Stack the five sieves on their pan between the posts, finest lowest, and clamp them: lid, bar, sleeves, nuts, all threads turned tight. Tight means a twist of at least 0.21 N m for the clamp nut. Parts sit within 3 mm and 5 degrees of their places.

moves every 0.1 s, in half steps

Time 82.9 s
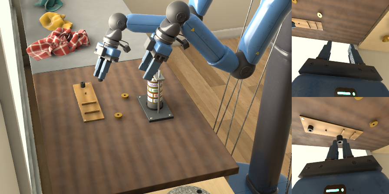C533 R457731636465587464572501431018e550688686 L501689571456589490523500403053e585691589

R581456457
R581456457
R581456457
R579454458
R577452458
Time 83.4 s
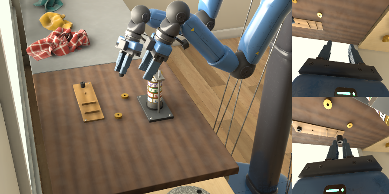C533 R477719626465587464572500431018e563693686 L501689571456589490523500403053e585691589

R577450458
R577450458
R577450458
R578452460
R580454460
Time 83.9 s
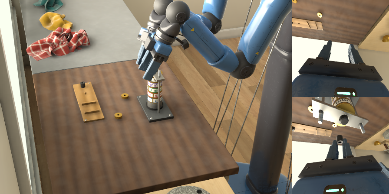C533 R501704614465586464572500431018e570694684 L501689571456589490523500403053e585691589

R578458460
R562472466
R543486476
R523498487
R507506495
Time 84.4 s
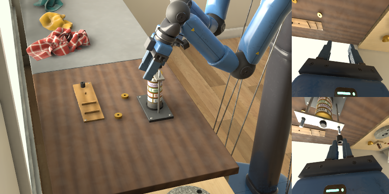C533 R513699607465587464573500431018e573694681 L501689571455589490523500403053e585691589

hold
hold
hold
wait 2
R502504500
R502508502
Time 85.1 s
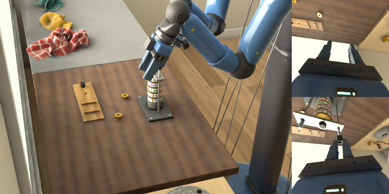C533 R513701607466587464573500431018e573694682 L501689571455589490523500403053e585691589

R502512502
R500514500
R500512500
R500506500
R500502500
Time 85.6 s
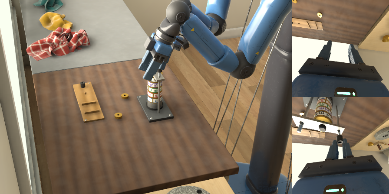C533 R513703607466587464573500431018e574694683 L501689571455589490523500403053e585691589

hold
hold
R502508500
R502516500
R500524500
R500526500
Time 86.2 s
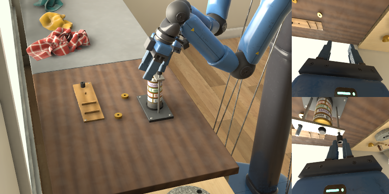C533 R513707607466587464573500431018e575695684 L501689571455589490523500403053e585691589

R500520500
R500512500500500500512
hold
R500502500
hold
